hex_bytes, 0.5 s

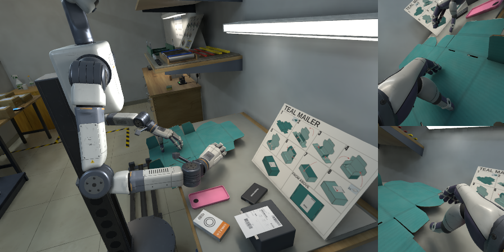R 45 559 787, 19 68 71, 65 -63 42, 67, tips 15 6 124, 21 88 125, 4 88 125, -12 89 122, -27 90 109. L -166 605 945, 23 97 -7, -93 24 27, 94, tips 15 8 124, 21 -101 126, 4 -101 125, -13 -102 122, -28 -101 104. Base. Camera 1540, -5 45 89, 99 11 0

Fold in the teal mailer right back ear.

79C7588B38008008004CE800800800800800800800800800800800800800800800800800800800800800070800800800800800800800800800800800800800800800800800800
